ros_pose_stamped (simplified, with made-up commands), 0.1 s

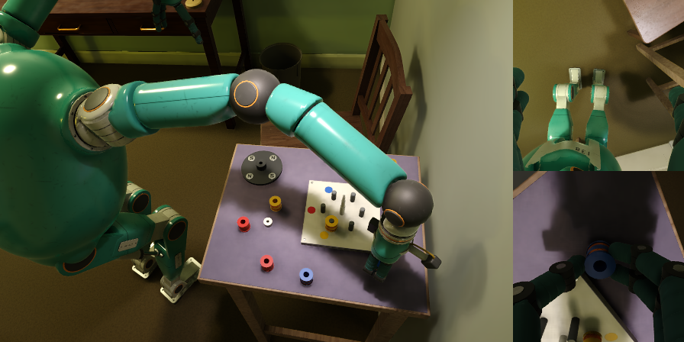R 207 -810 35, 1 0 -100, -100 5 -1, 19, tips 0 -19 145, 12 17 146, -12 17 147. L 432 -77 208, 0 0 -100, 0 -100 0, 126, tips 0 75 145, 12 -74 147, -12 -74 147. Base. Camera -117 -849 768, 41 43 -80, 59 -79 -13
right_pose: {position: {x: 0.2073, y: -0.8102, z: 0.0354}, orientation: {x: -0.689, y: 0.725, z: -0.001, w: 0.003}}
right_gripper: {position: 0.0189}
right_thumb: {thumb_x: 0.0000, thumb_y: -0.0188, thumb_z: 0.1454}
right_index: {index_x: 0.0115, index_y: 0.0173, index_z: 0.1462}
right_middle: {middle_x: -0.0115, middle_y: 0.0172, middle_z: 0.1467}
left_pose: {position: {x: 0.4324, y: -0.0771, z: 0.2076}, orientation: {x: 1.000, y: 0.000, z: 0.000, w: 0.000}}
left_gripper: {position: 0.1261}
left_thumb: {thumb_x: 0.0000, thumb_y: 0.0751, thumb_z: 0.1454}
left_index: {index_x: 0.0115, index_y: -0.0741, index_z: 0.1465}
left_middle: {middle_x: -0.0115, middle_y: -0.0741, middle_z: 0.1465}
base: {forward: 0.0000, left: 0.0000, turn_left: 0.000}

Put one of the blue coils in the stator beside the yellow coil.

right_pose: {position: {x: 0.2195, y: -0.7835, z: 0.0613}, orientation: {x: -0.743, y: 0.669, z: 0.002, w: -0.001}}
right_gripper: {position: 0.0039}
right_thumb: {thumb_x: 0.0000, thumb_y: -0.0093, thumb_z: 0.1420}
right_index: {index_x: 0.0115, index_y: 0.0113, index_z: 0.1445}
right_middle: {middle_x: -0.0115, middle_y: 0.0100, middle_z: 0.1444}
left_pose: {position: {x: 0.4325, y: -0.0769, z: 0.2076}, orientation: {x: 1.000, y: 0.000, z: 0.000, w: 0.000}}
base: {forward: 0.0001, left: 0.0000, turn_left: 0.000}
